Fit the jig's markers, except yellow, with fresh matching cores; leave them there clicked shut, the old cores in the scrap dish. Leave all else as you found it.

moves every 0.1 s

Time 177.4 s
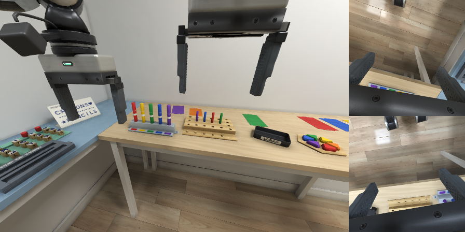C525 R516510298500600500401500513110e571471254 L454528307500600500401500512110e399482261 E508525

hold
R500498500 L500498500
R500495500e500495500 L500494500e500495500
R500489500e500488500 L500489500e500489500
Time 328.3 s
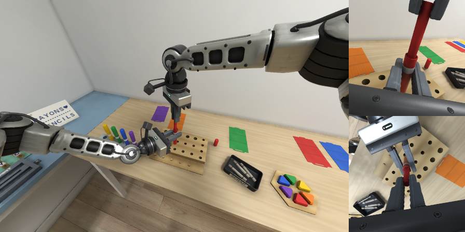C541 R499575333499600500451500587010e560506297 L503594336578516560561500421017e399547292 E505540

R500530500
R500523500
R500513500
hold
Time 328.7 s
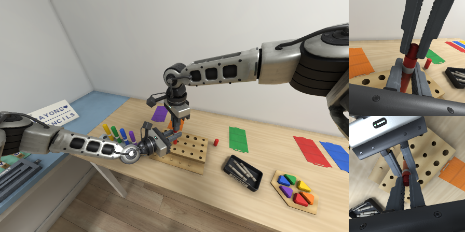C541 R499585333499600500451500587010e559510298 L503594336578516560561500421017e399547292 E505540

hold
hold
R500500500500500500522
hold
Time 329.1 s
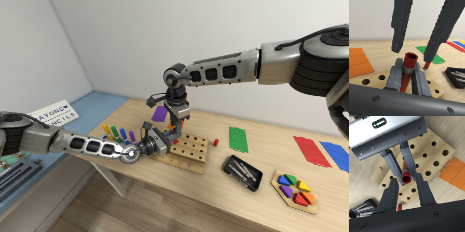C541 R499585333499600500451499587032e559510298 L503594336578516560561500421017e399547292 E505540

hold
hold
R500499500
R500497500
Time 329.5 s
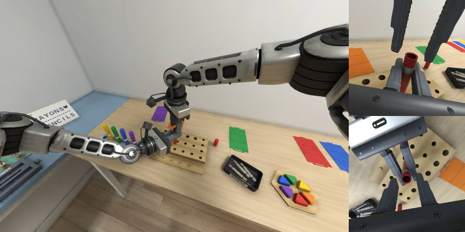C541 R499585333499600500451499587032e559510298 L503594336578516560561500421017e399547292 E505540

R509498501
R525503503
R538510506
R545518506
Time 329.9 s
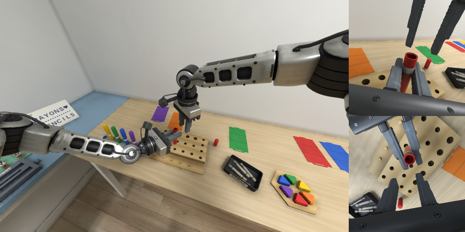C541 R510587335499600500451499587032e567511297 L503594336578516560561500421017e399547292 E505540

R547522506
R547522507500500499500
R547522506e526508493
R547523506
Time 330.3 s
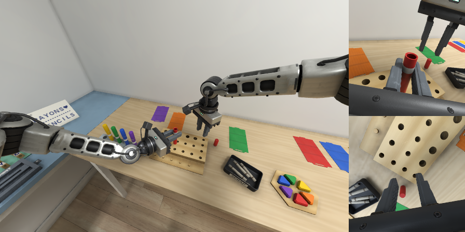C541 R531597338500600500451500587032e580515294 L503594336578516560561500421017e399547292 E505540

R547523506
R547523507
R539521506
R524520503
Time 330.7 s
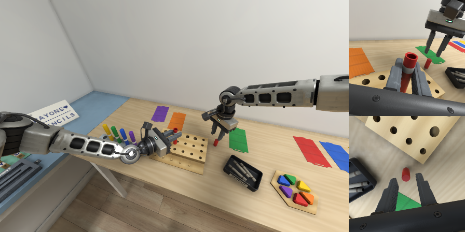C541 R549607340500600500451500587032e591521290 L503594336578516560561500421017e399547292 E505540

R511514501
hold
R500501501
hold
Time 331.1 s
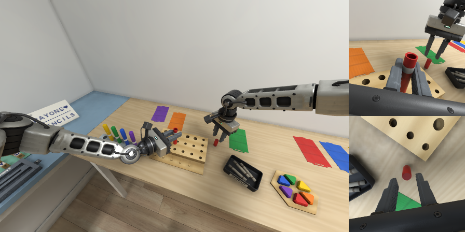C541 R550609340500600500451500587032e592523290 L503594336578516560561500421017e399547292 E505540

R500500500
R500502500
R499507500
R499514500
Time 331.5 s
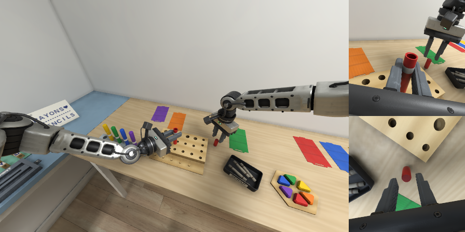C541 R550612340500600500451500587032e591524290 L503594336578516560561500421017e399547292 E505540

R500519500
R500519500
R500516499
R500511500
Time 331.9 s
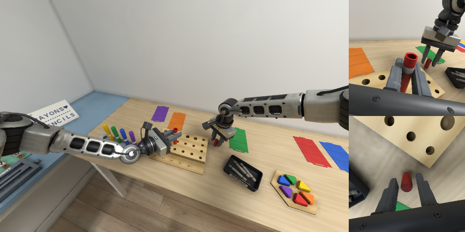C541 R550619340500600500451500587032e590528291 L503594336578516560561500421017e399547292 E505540

R500505500
hold
hold
hold
R500500500500500500468
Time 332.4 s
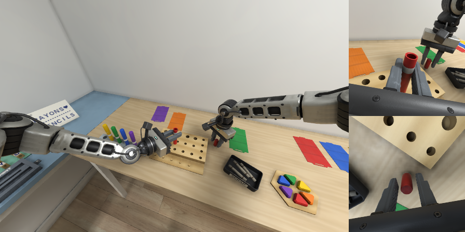C541 R550620340500600500451500587031e590529291 L503594336578516560561500421017e399547292 E505540

hold
hold
hold
R500498500
R500490500e500492500
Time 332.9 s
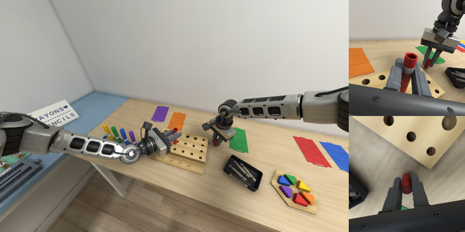C541 R550619340500600500451500587017e590529291 L503594336578516560561500421017e399547292 E505540

R499480500e500485500
R495467499e503480497
R488459498e501477497
R475462497
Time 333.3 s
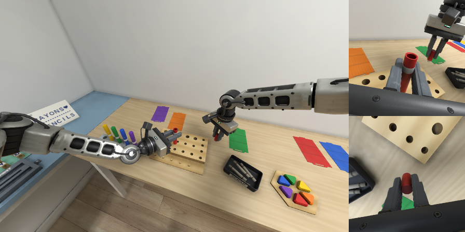C541 R548607340500600501451499587017e590521290 L503594336578516560561500421017e399547292 E505540

R463470495
R458474494
R456474494
R456474494
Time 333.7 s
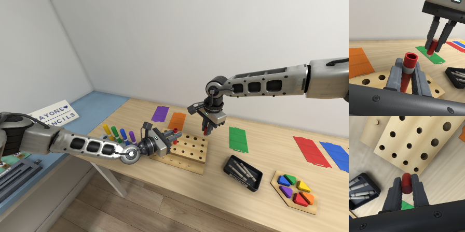C541 R531594337500600500451500587017e582514293 L503594336578516560561500421017e399547292 E505540

R457474494
R458474494
R457474494
R457475494e466487504
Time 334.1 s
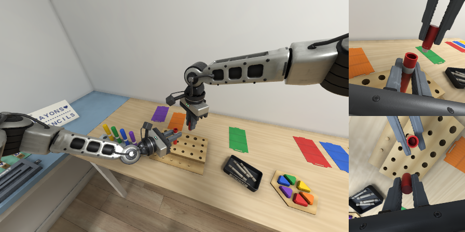C541 R512583335500600500451500587017e570509296 L503594336578516560561500421017e399547292 E505540

R459477494
R470488496
R483500498
hold
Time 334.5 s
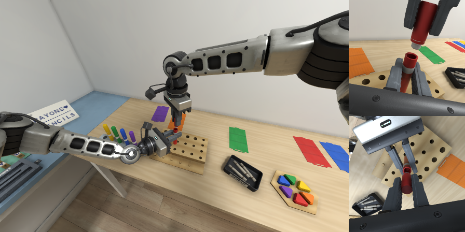C541 R499577333500600500451500587017e559507297 L503594336578516560561500421017e399547292 E505540

R498502500
hold
hold
R501501500500500499500
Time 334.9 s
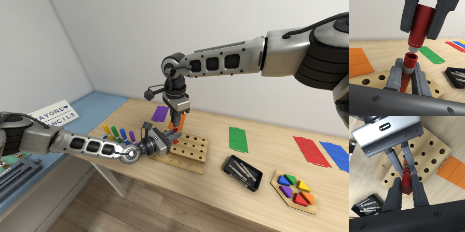C541 R498578333500600500451500587017e559507297 L503594336578516560561500421017e399547292 E505540

R500503499501500499500
R500506500
R500508500
R501509500
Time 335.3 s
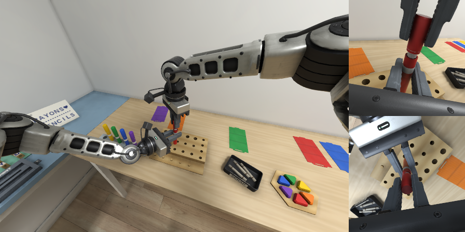C541 R498580333501600501451500587017e559508297 L503594336578516560561500421017e399547292 E505540

R500508500
R500507500 L500497500501500499500
R500508500 L500495501
R501511500 L501491501
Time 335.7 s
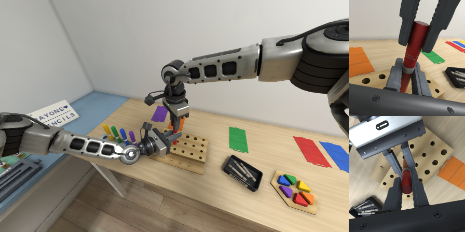C541 R498582333500600501451499587017e559509297 L502594336578516560561500421017e399548292 E505540

R501514500 L501487501502500498500
hold
hold
R502508499 L502490500502500499500
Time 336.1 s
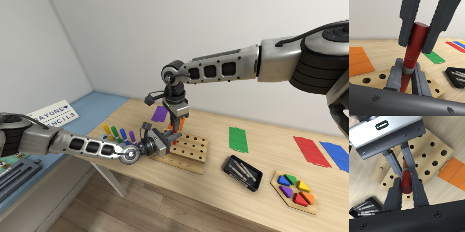C541 R498582333500600501451499587017e558509298 L502594336578516561561499421017e399548292 E505540

R502503499 L502494500
R502499500 L502497501501500500500
R501497500 L501501500
R500498499
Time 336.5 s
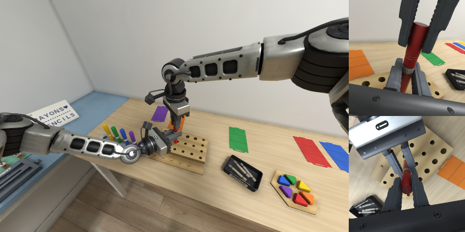C541 R499581333501600501451499587017e559508297 L503593336578514561561501421017e399548292 E505540

R499499499
hold
hold
R499499500500500500514
hold
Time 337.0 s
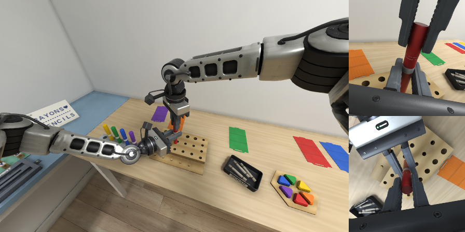C541 R498581333501600501451499587026e559508297 L503593336578514561561500421017e399548292 E505540

R500499500
hold
R501496500
R500490500
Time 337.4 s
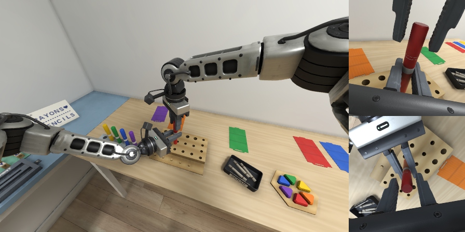C541 R498580333501600501451499587031e559508297 L503594336578515561561500421017e399548292 E505540

R500483500
R500478500
R500480500 L493500497500499500500
R500488500499500501500 L482500492500497500500
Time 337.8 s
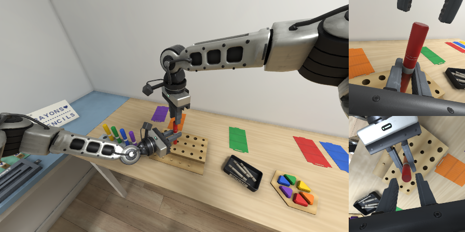C541 R498572333501600501451499587031e559504296 L502594336578515561562500421017e398548291 E505540

R500494501 L469500487500495500500
L459500483500494500500e471493475
L453500481500493500500
L452499483500493500500
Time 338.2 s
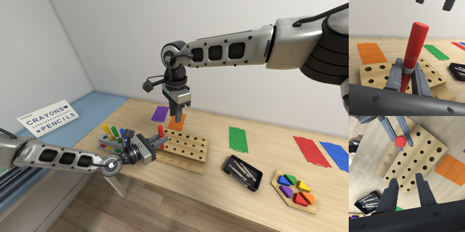C541 R498571333500600500451500587031e560504296 L485594329572516568569500427017e387545281 E505540

L450500486500492500500
L449500489500492500500
L449500492500491500500
L448500495500491500500
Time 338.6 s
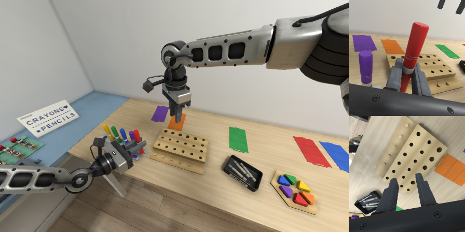C541 R498571333500600500451500587031e560504296 L463594323563516576577500436017e375541262 E505540

L447500498500491500500
L447500499500491500500
L447500500500491500500
L447500501500490500500
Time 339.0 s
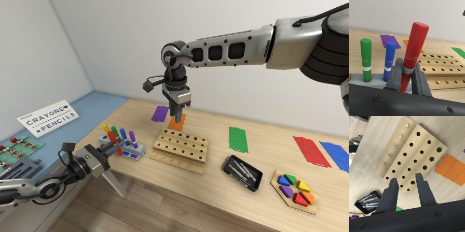C541 R498571333500600500451500587031e560504296 L440593322552516584585500447017e369535246 E505540

L447500504500490500500
L448500509500490500500
L450500516500490500500
L452500523500490500500
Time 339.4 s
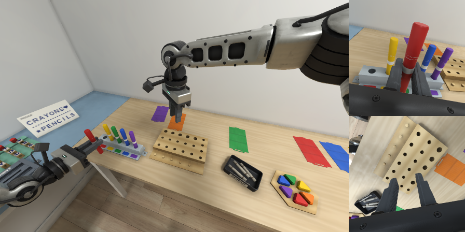C541 R498571333500600500451500587031e560504296 L418594326539516591592500460017e368531237 E505540

L462499530500492500500
L478499537500494500500
L494500541500496500500
L506500541
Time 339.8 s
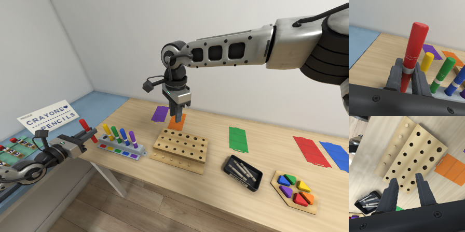C541 R498571333500600500451500587031e560504296 L407593341531516594595500469017e369533243 E505540

L509503532
L506509518
L503509507
L501505502
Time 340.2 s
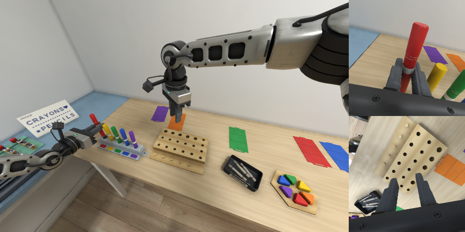C541 R498571333500600500451500587031e560504296 L409596350530516594595500469017e371537252 E505540

hold
hold
L500500499
hold
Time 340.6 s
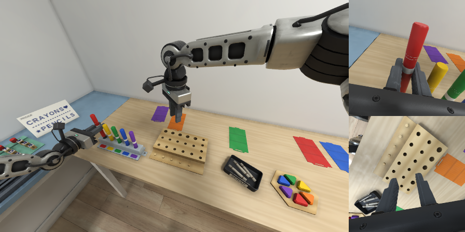C541 R498571333500600500451500587031e559504296 L409596350530516594595500469017e371537252 E505540

hold
L500501500
L500503500
L500504500501500500500
L500505500
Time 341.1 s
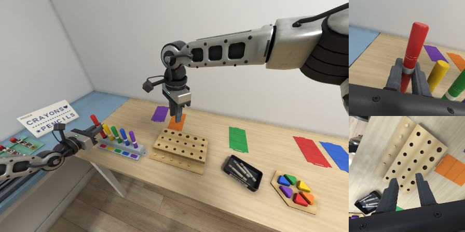C541 R498571333500600500451500587031e559504296 L409597350530516594595500469017e371537253 E505540

L500510500e503502510
L500515500
L500516501
L500518499
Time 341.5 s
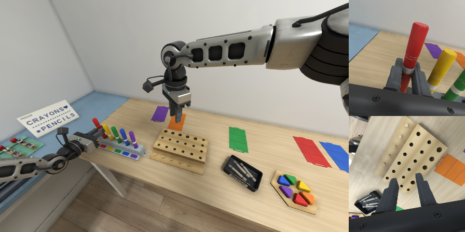C541 R498571333500600500451500587031e559504296 L409603351530515594595500469017e373539257 E505540

L500515500
L500512500
L500509500
L500509499499500500500
